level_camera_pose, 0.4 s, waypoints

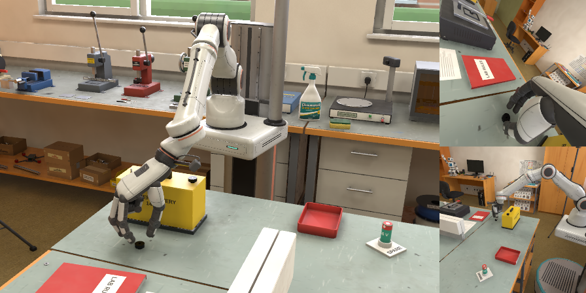R -193 639 1136, 1 100 -1, -93 0 -38, 31, tips 21 41 176, 34 93 178, 9 93 178, -14 57 92, -30 55 84. Base. Camera 686, 1 33 94, 100 -2 0
R452660534501600499407500462031t500500500i500500500m500500500r500500500l500500500 B500500500

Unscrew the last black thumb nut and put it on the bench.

R452659534501600500407500462032t500499500r500500502
